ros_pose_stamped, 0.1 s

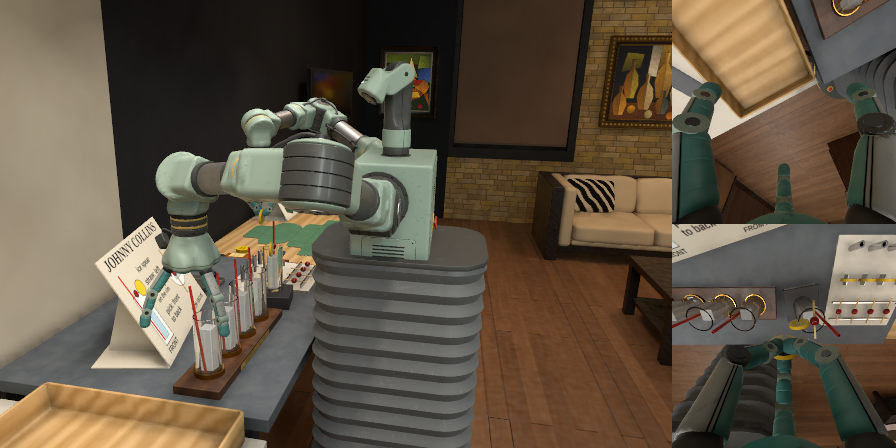R 419 -171 307, 0 -1 -100, -51 -86 1, 3, tips 0 -8 146, 6 2 145, -12 7 147. L 320 440 272, 0 0 -100, 0 -100 0, 142, tips 0 82 147, 71 -41 147, -71 -41 147. Base. Camera -93 1225 670, 20 -94 -26, -98 -21 1
right_pose: {position: {x: 0.4189, y: -0.1707, z: 0.3069}, orientation: {x: 0.965, y: -0.263, z: 0.001, w: 0.003}}
right_gripper: {position: 0.0027}
right_thumb: {thumb_x: 0.0000, thumb_y: -0.0076, thumb_z: 0.1460}
right_index: {index_x: 0.0063, index_y: 0.0021, index_z: 0.1454}
right_middle: {middle_x: -0.0119, middle_y: 0.0073, middle_z: 0.1469}
left_pose: {position: {x: 0.3197, y: 0.4396, z: 0.2716}, orientation: {x: 1.000, y: 0.000, z: -0.001, w: 0.001}}
left_gripper: {position: 0.1421}
left_thumb: {thumb_x: 0.0000, thumb_y: 0.0820, thumb_z: 0.1466}
left_index: {index_x: 0.0711, index_y: -0.0410, index_z: 0.1465}
left_middle: {middle_x: -0.0711, middle_y: -0.0410, middle_z: 0.1465}
base: {forward: 0.0000, left: 0.0000, turn_left: 0.000}

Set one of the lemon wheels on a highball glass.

right_pose: {position: {x: 0.4094, y: -0.1169, z: 0.2578}, orientation: {x: 0.965, y: -0.263, z: -0.001, w: -0.001}}
right_gripper: {position: 0.0000}
right_thumb: {thumb_x: 0.0000, thumb_y: -0.0004, thumb_z: 0.1414}
right_index: {index_x: -0.0030, index_y: -0.0014, index_z: 0.1402}
right_middle: {middle_x: 0.0001, middle_y: -0.0014, middle_z: 0.1397}
left_pose: {position: {x: 0.3197, y: 0.4394, z: 0.2716}, orientation: {x: 1.000, y: 0.000, z: -0.001, w: 0.001}}
base: {forward: 0.0001, left: -0.0001, turn_left: 0.000}
